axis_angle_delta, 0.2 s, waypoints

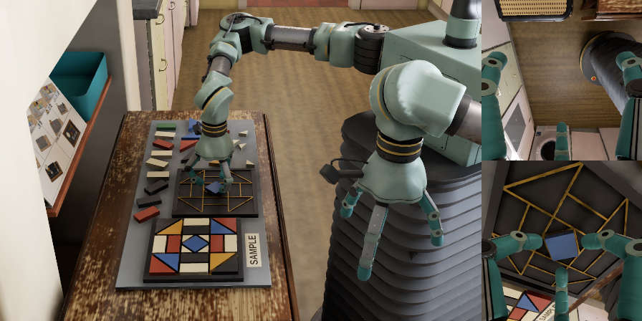R 424 -327 789, 0 0 -100, -87 49 0, 55, tips 0 -35 137, 31 18 137, -31 18 137. L 466 275 1052, 0 0 -100, 0 -100 0, 142, tips 0 82 147, 71 -41 147, -71 -41 147. Base. Camera 1002 745 1600, -44 -73 -52, -86 51 1

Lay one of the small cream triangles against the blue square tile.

right position: -1.6 -0.8 0.5; gripper: 3.0; thumb: 0.0 1.2 -0.4; index: -1.2 -0.7 -0.5; middle: 1.2 -0.6 -0.5
left position: 0.0 0.0 0.0; rotation: -0.25 -0.97 0.00 0.1
base: 0.0 0.0 0.0
